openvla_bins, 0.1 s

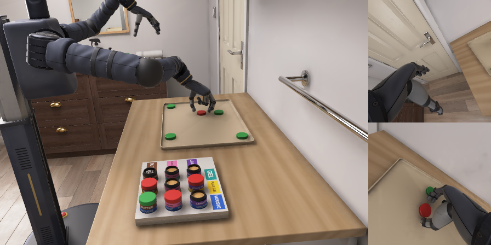R 75 -59 1275, 6 92 38, 99 0 -15, 50, tips 15 14 124, 24 79 125, 6 79 125, -10 40 66, -21 39 60. L -188 -449 1490, 6 92 38, -95 17 -28, 96, tips 15 12 123, 21 -106 124, 4 -106 125, -13 -107 122, -28 -104 102. Base. Camera 467, -6 -92 -38

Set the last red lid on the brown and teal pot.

128 130 129 128 128 128 133 128 128 128 128 128 128 128 128 128 128 128 128 128 128 128 128 128 128 128 128 128 255 128 128 128 128 128 128 128 128 128 128 128 128 128 128 128 128 128 128
